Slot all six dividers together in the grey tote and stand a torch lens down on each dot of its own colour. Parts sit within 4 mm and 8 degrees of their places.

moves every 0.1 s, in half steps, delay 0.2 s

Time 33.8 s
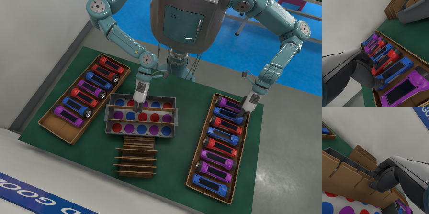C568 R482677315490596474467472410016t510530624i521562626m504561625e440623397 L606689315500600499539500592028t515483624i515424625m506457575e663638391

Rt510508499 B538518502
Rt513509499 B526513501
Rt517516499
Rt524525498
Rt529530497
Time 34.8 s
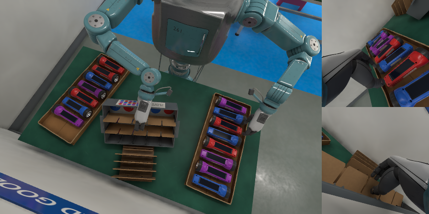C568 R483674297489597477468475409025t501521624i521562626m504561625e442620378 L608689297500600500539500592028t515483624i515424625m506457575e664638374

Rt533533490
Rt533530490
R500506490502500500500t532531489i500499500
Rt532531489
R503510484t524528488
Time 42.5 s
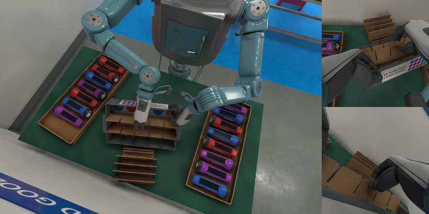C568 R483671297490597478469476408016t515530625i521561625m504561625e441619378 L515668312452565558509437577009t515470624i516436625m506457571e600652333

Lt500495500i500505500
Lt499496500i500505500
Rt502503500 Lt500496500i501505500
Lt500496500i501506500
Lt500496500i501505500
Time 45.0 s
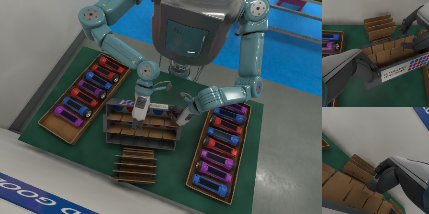C568 R481661296490597480470478407024t516527624i521566625m504566625e439614380 L515669313452566558509438578000t515461623i517448625m507455563e600652334

R447514501511490496500 L503514533481500502500
R449520501511490496500 L504518538479500504500
R447520499509492496500 L504522540477502503500
R445520500509492496500 L503524542477502503500
R447522501511490496500 L505526544477500503500
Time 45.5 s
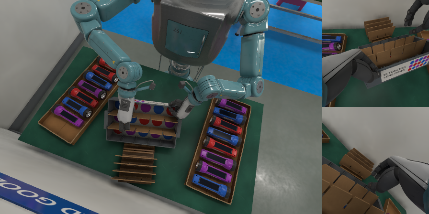C568 R467665297495599489478488403023t515528624i521566625m504566625e432614386 L516674321451574546510453588000t515460623i517448625m507455563e606658338

R447522501511490496500 L505528542475500503500
R449520499511490498500e489500512 L506530538475500503500
R451518500509490498500e492498509 L505532536475500503500
R457514499507492497500 L505532534475502503500
R475510501504496499500 L504534531475502503500
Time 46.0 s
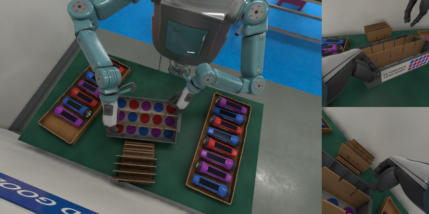C568 R453670297499600498487498401023t515528624i521566625m504566625e428615389 L517682330449581527510474596000t515460623i516447625m507455563e612665345

R491504502 L504536529477500503500
L503532523479500504500
L504528519481500502500e516512522
L503522515483500503500
L501520513487500501500
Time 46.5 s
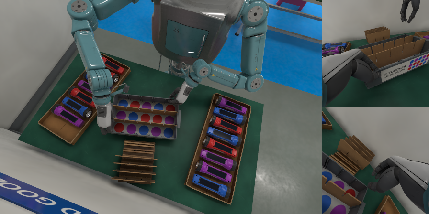C568 R450671297500600500489500401023t515528624i521566625m504566625e428615390 L517692337447584510511495599000t515460623i517448625m507455563e617671353

L502516511490500500500
L502512509492502500500
L501508506494502501500
L501508504496500501500
L501506504496500501500
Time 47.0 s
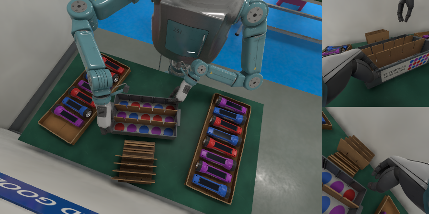C568 R450671297500600500489500401023t515528624i521566625m504566625e428615390 L518696339446584503512504599000t515460623i517448625m507455563e618673357

L502504502496500501500
L502504502
hold
hold
Lt501489496i502512495
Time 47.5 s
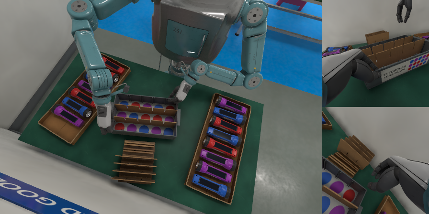C568 R450671297499600500489500401023t515528624i521566625m504566625e428615390 L518697340445583500511507599000t515460623i516447625m507455563e619673358

Lt499500500i500501500
Lt500501500i500499500
Lt500501500i500499500
Lt500502500i500498500
Lt500502500i500498500
Lt500510500i499490499m500501504
Lt500508501i499490500
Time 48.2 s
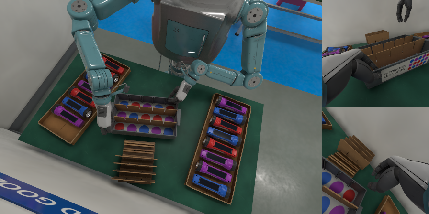C568 R450671297500600500489500401023t515528624i521566625m504566625e428615390 L518697340445584500511507599000t515463624i516444625m507455563e619673358

Lm500501508
hold
L504494499m500499504
L510484500m500500502
L514476501m500500502
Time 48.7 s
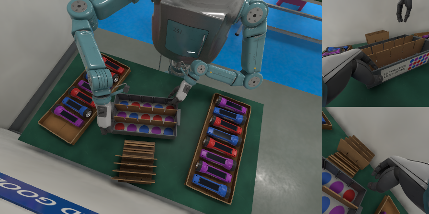C568 R450671297500600500489500401023t515528624i521566625m504566625e428615390 L518697340445584500511507599011t515472624i515434625m507457571e619673358

L516474499m499500502
L517462497m499500502
L513440497e500482473
L505436477499500494500m500500501
L496450444501500486500
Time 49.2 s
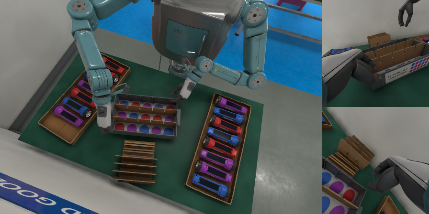C568 R450671297499600500489500401023t515528624i521566625m504566625e428615390 L522687339445584500511507599011t515472625i515434625m506457574e621670355

L485472417503500478500
L480486404501498476500
R498512500501500496500 L478494401502498474500e450460448
R496532499500500492500 L478496401502498474500e449456452
R496550499499500487500 L478496399500498473500e446458458
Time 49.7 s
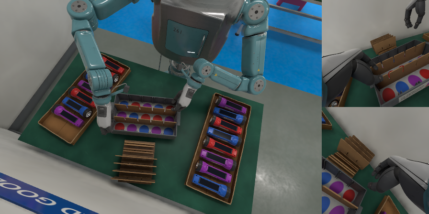C568 R450672297500600500489500401023t515528624i521566625m504566625e428616390 L519680319462592501512504599011t515472625i515434625m506457574e610662342

R494560499499500485500 L477498399499500475500e442458465
R496562499499500485500 L479510406501500476500
R498556500499498487500 L483528417500498480500
R500550500 L490550441499498485500
R502544498499500496500 L498566471497500493500
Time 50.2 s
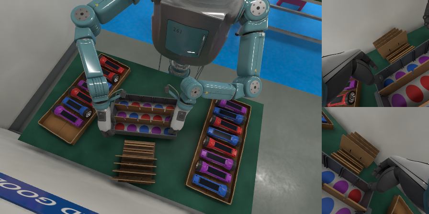C568 R450687297512599499489501401023t515528624i521566625m504566625e428625391 L514683294484599502511499599011t515472625i515434625m506457574e595652334

R504538499 L501568494
R504532501 L500552502
R504524501 L495532503
hold
L500504500
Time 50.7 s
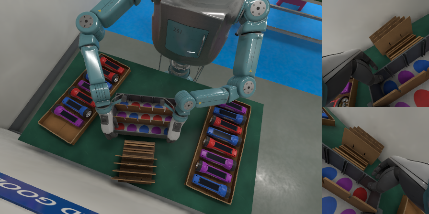C568 R450696297514599499489500401023t515528624i521566625m504566625e430630390 L514696290487599501511500599011t515472625i515434625m506457574e593656336

hold
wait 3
L500498502
L499498504
hold
hold
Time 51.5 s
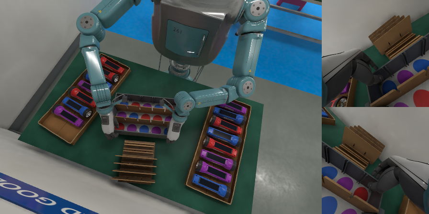C568 R450696297514599499489500401023t515528624i521566625m504566625e430630390 L514697290486599501511500599011t515472625i515434625m506457574e593656336

hold
Rt500504500i500495500m500495500 Lt500495500i500505500
hold
Rt500504500i500495500m500495500 Lt500495500i500506500
Rt500504500i500495500m500495500 Lt500495500i500506500
Rt500504500i500495500m500495500 Lt500495500i501506500
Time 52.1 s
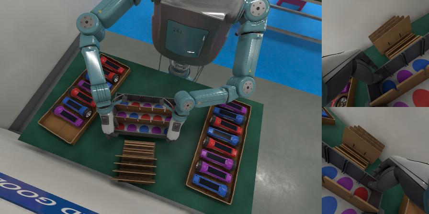C568 R450696297514599499489500401014t515532624i521561625m504561625e430630390 L514697290486599501511500599004t515467625i516439626m506457574e593656336

Rt500504500i500494500m500495500 Lt500495500i501506500
Rt500504500i500494500m500495500 Lt500495500i501506500
Rt500504500i500494500m500495500 Lt500495500i500501500
Rt500504500i500499499m500499499 Lt500497499i501505498
Rt500502499i500496498m500498499 Lt501491496i502511496m500500498
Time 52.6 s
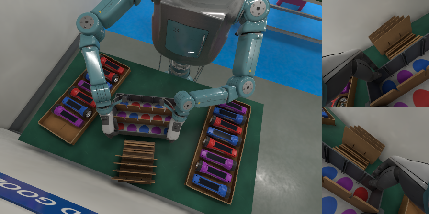C568 R450696297514599499489500401002t515537624i521554626m504554626e430630390 L514697290486599501511500599000t515461625i516445626m506457574e593656336

Rt501508497i500493497m501497498 Lt501486494i502516494m500500497
Rt501514495i499489496m501495498 Lt501485494i502517493m500500497
R500500500t501515495i499489496m501495498 Lt501485494m500500497
Ri499489496m500495498 Lm500500497
Lm500500497
Lm500500497
R501500504 L502500502
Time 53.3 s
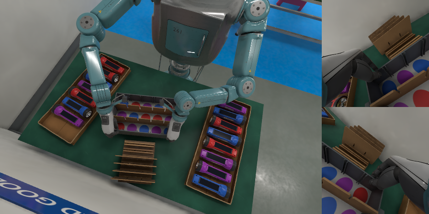C568 R450696297514599499489500401000t515538624i522552626m504553625e431630390 L514697290486599501511500599000t515460624i516447626m506457568e593656336

R505500515500502500500 L504500509500502500500m500500497
R510500529500504500500 L510498521500504500500
R516500542500506500500 L514498530500506498500m500500497e523502499
R521500554502506500500e473492531 L519500537500506498500e529502500
R522502560502506498500t502513495i498487495m500493497e472492535 L520500539500506500500
R526502563502508498500 L520498541500508500500m500499499
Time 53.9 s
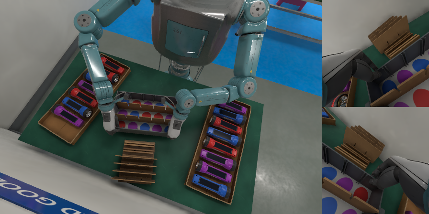C568 R452696302514599498486500401000t515540624i522553626m504554626e426629395 L515697295487599502514500599000t516460624i516447626m506456564e597657337

R525502565502508500500 L519498543502508500500
R525502565502508500500 L519500543502508500500
R525502565500508498500 L519498543500508500500
R527502565500508498500 L520498541500508498500
R527502565502508498500 L519498543500508498500
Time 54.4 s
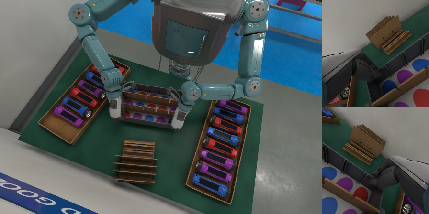C568 R458696317513599497479500402000t515540624i521554626m503555626e420630405 L520697305486599503521500598000t516460624i516447626m506455563e605659339

R525502565502508498500 L519498543500508500500
R525502565502506498500t502512495i499486494m501492495e488502528 L519500543500508500500
R525502565502506500500e489500524 L518498543500508500500
R526502563502508500500 L518498541502508500500
R523502556502508498500 L517500536502508500500e520496504
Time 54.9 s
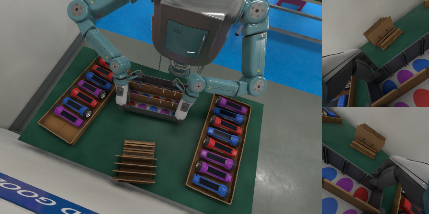C568 R464696333514599496472500404000t515540624i521553626m503554626e416631413 L525697316487599503528501596000t516460624i516447626m506455563e612661342

R519500545 L512498529500506498500
R514500532502502498500 L508498520
hold
R506502509
R505500505500500500500
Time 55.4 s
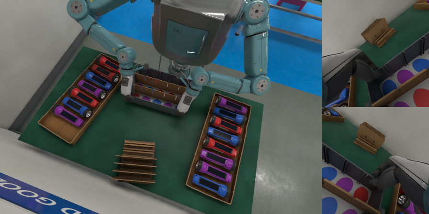C568 R468696343514599495467500406000t515540623i521553626m503554625e415633417 L528697324488599504533500595000t516460624i516446626m506455563e615661342

R503500503
hold
hold
Rm501494498 L500498500
hold
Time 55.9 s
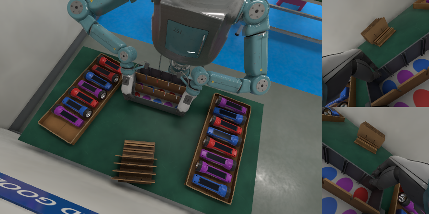C568 R468696344514599495467500406000t515539624i521553626m504553625e415633417 L528697324488599504533500595000t515460624i516447626m506455563e615661342

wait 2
Rt501507498i499494498m500497499 Lt501492497i502508497
Rt500501500i500501500m499500500 Lt501500500i500501500
Rt500499500m500501500 Lt500501500i500499500
Rt500499500i500502500m500502500 Lt500501500i499499500
Rt500498500i500502500m501502500 Lt500502500i500498500
Rt500498500i500503500m500503500 Lt500502500i500498500
Rt500491500i500511500m500510500 Lt500508500i499490499m500500502
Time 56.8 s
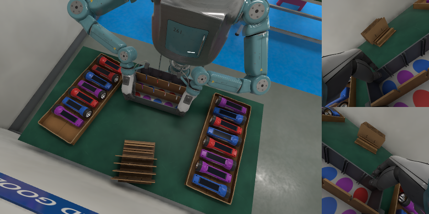C568 R468696344514599495467500406003t515537624i521555626m504555626e415633417 L528696324488599504533500595000t515462624i516445626m506455563e615661342

Rt500492500i500509499 Li499492499m500501507
Rt500495500 Lm500500505
Ri500502500 Lm500500503
Lm500500502
Lm500500502
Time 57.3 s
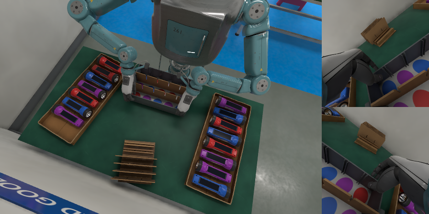C568 R468696344514599495467500406021t515529624i521565625m504565626e415633417 L528696324488599504533500595009t515470624i515436625m506456569e615661342

R500492500 L500492500m500500502
R500480500 L500478500m500500502
R500466500 L500464500m500500502
R500454500 L500454500m500500502
R501452486500498502500 L509444498m500500502
R504464460499496504500 L522438492500502500500m500500502
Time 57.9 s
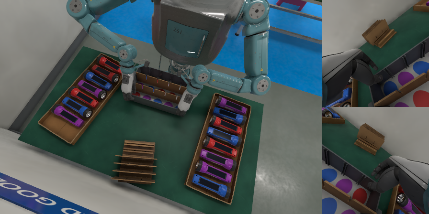C568 R468691344514599495467500406021t515529624i521565626m504565626e415630417 L528691324488599504533500595010t515470624i515436625m506456572e614659341

R507482430497492505500e519490447 L546452483500502498500
R511502408496490507500e528496434 L573476475499502496500e573464501
R511512400494490507500e537504430 L590494470e597460516
R511516398494488507500 L597500467499502496500
R512516396494488509500 L596502469499502496500
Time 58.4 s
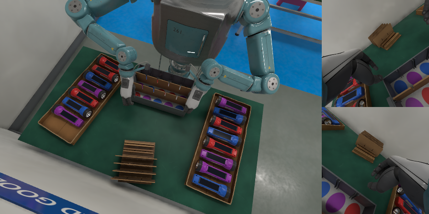C568 R470686328510599494473497404021t515529624i521565626m504565626e420628403 L540680320489599504534500594010t515470624i515436625m506456574e628651340

R510516396494488509500 L596502469499502496500
R510516396492488509500 L596506469499502496500
R512516396492490509500e562504438 L596508469499502496500
R511524398494490509500e571506437 L595512469499502496500
R511530402494490509500e578512443 L595516467499502496500
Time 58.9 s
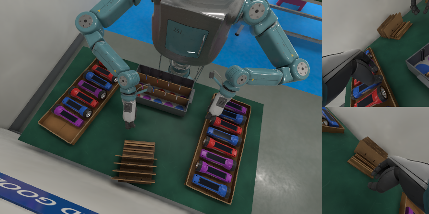C568 R472690301503599490484491402021t515529624i521565626m504565626e434630386 L566681312493600503536500593010t515470624i515436625m506456574e652637351

R508542426495492505500e570522458 L595520469497502495500
R503548458495494503500e550526478 L595520469
R501542484 L592520471499502496500
R499524496 L592520471499502496500
L582518472
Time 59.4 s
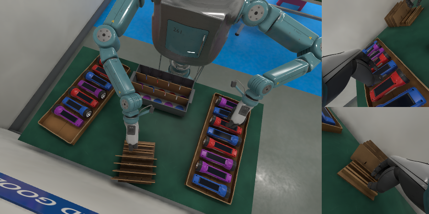C568 R474699282499599487492487401021t515529624i521565626m504565626e449635377 L591685303497600501537500593010t515470624i515436625m506456574e664621363

L564514479498500498500
L542510486
hold
hold
hold
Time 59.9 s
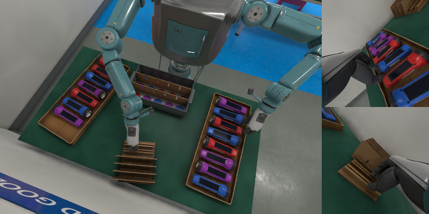C568 R474701282499599486492486401021t515529624i521565626m504565626e450636377 L608689297499600500538500593010t515470624i515436625m506456574e666614367

hold
hold
L500502500
hold
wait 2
R500512502494500501500
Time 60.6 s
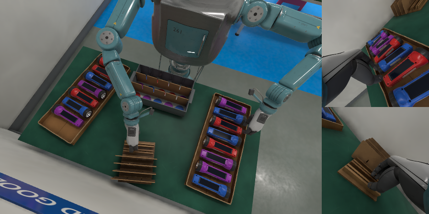C568 R474701282499599486492486401021t515529624i521565626m504565626e450636377 L608689297499600500538500593010t515470624i515436625m506456574e666614367

R499524504485502501500
R501528504
R502524502494500501500
R500522500 L500500500
R500520500
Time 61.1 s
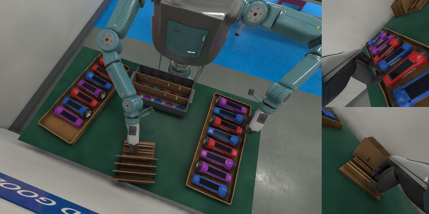C568 R474706282498598479491479403021t515529624i521565626m504565626e449640379 L608689297499600500538500593010t515470624i515436625m506456574e666614367

R500518500
Ri500502500
hold
R500516502i500503501m500504502
Ri500504501
R500512502t500505500i500497500m500498501
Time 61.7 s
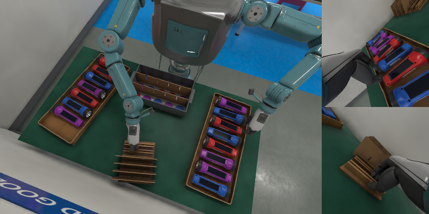C568 R474707282498597478491477403019t515528624i521563625m504562624e450641379 L608689298499600500538500593010t515470624i515436625m506456574e666614367

R499508504m500502501
R499506506i500496500
Ri500499499m500500501
Rt501507498i499494498m500497500
R500506502t501512496i499490497m500494499
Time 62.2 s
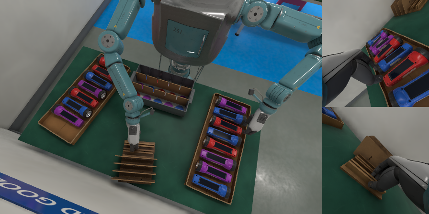C568 R474707282498598478491478403016t515532624i521563626m504563625e449642380 L608690297499600500538500593010t515470624i515436625m506456574e666614367

Rt501513496i499489497m500494498
Rt501513496i500489497m500494498
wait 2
R503506513502502498500
R509506524502506498500
R512506537502508500500
R517506546502510500500e478506516
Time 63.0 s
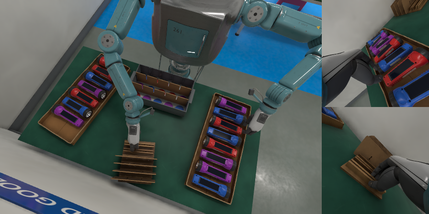C568 R475707283498598479490478403013t515533624i521562626m504562625e448642381 L608690297499600500538500593010t515470624i515436625m506456574e666614367

R520504551502512500500
R522504552502512500500
R520504551502512498500
R520504551502512498500
R520502551502512500500
